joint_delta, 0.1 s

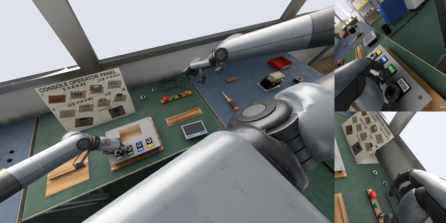R joints 38 130 -61 136 116 -19 -14, 421 -394 290, 0 0 -100, 91 42 0, 19, tips 17 22 108, 26 70 109, 6 44 75, -13 40 66. L joints 50 59 -83 112 96 -42 -60, 392 90 56, -1 0 -100, 31 95 0, 19, tips 17 -22 108, 26 -71 109, 6 -44 73, -13 -40 66. Torso joints 825. Base. Head -33 57. Camera 109 -36 716, 45 -29 -84, -54 -84 0

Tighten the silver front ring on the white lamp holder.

R498500502501497501504499t500500500i500500500m500500499r500500500 L452550479567281627806499t500500500i500500500m500500500r500500500 B500500500 E500500
